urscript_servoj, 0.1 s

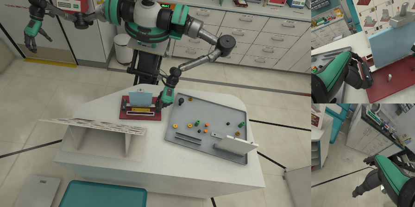R joints 4 59 41 110 60 -99 7, 399 -521 222, -1 0 -100, 98 -20 -1, 96, tips 15 -12 123, 21 106 124, 4 106 125, -13 107 122, -28 104 102. L joints 87 75 -100 126 42 -51 90, 475 214 51, 9 -31 -94, -97 -26 -1, 46, tips 16 -5 124, 15 -88 125, 6 -44 68, -10 -41 61, -22 -40 55. Torso joints 287. Base. Camera 1013 278 868, -55 -8 -83, -26 96 8
servoj([0.0764, 1.0357, 0.7182, 1.9267, 1.0513, -1.7235, 0.1237]) # right
rq_move(0) # right
set_thumb([0.015, -0.012, 0.123]) # right
set_index([0.021, 0.106, 0.124]) # right
set_middle([0.004, 0.106, 0.125]) # right
set_ring([-0.013, 0.107, 0.122]) # right
set_little([-0.028, 0.104, 0.102]) # right
servoj([1.5122, 1.3147, -1.7386, 2.1966, 0.7296, -0.8846, 1.5710]) # left
rq_move(133) # left
set_thumb([0.016, -0.005, 0.124]) # left
set_index([0.015, -0.088, 0.125]) # left
set_middle([0.006, -0.044, 0.068]) # left
set_ring([-0.010, -0.041, 0.061]) # left
set_little([-0.022, -0.040, 0.055]) # left
set_torso([0.287])
set_base([0.000, 0.000, 0.0000])

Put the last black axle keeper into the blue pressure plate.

servoj([1.4986, 1.3098, -1.7423, 2.1901, 0.7100, -0.8751, 1.5831]) # left
rq_move(172) # left
set_thumb([0.016, -0.011, 0.124]) # left
set_index([0.016, -0.082, 0.125]) # left
set_little([-0.021, -0.039, 0.056]) # left
